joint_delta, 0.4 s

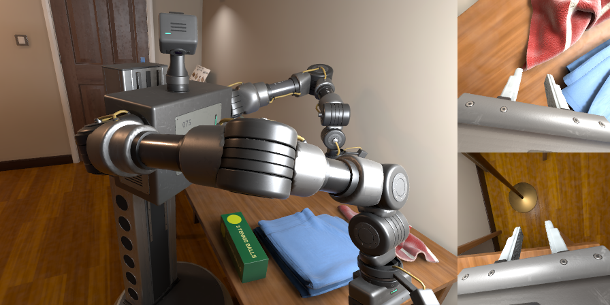R joints 106 8 -120 72 -70 3 6, 675 -172 864, 29 -18 -94, -52 -85 0, 41. L joints 115 49 -124 121 -63 -14 -16, 519 345 853, 35 4 -94, 9 -100 0, 41. Torso joints 623. Base. Camera 567 -591 1353, -45 79 -41, 86 51 6

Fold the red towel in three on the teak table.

R493496495480498503504500 L498508496503510499478500 B500500500
